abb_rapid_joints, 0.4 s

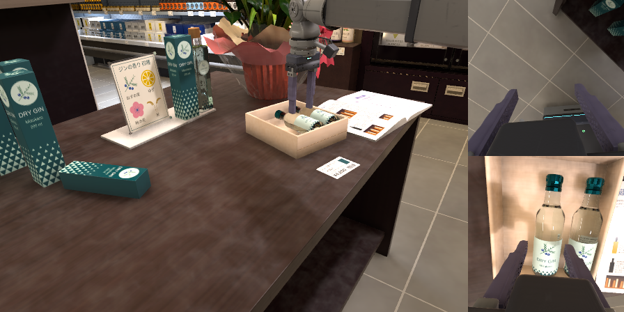R joints 70 196 183 0 -90 -8, 316 -903 95, 0 0 -100, -88 -47 0, 51. L joints 0 156 188 0 -90 0, 793 169 96, 0 0 -100, 0 -100 0, 80. Torso joints 545. Camera 563 -99 397, -7 -88 -47, -99 10 -5
T_ROB_R: MoveAbsJ [70.0,196.2,182.8,0.1,-90.0,-7.9], vmax, fine, tool0;
T_ROB_R: g_MoveTo 51.0;
T_ROB_L: MoveAbsJ [0.0,155.5,187.5,0.0,-90.0,0.0], vmax, fine, tool0;
T_ROB_L: g_MoveTo 80.0;
Set_torso [544.5];

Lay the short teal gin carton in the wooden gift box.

T_ROB_R: MoveAbsJ [64.4,190.7,177.6,0.6,-84.8,-8.6], vmax, fine, tool0;
T_ROB_R: g_MoveTo 70.0;
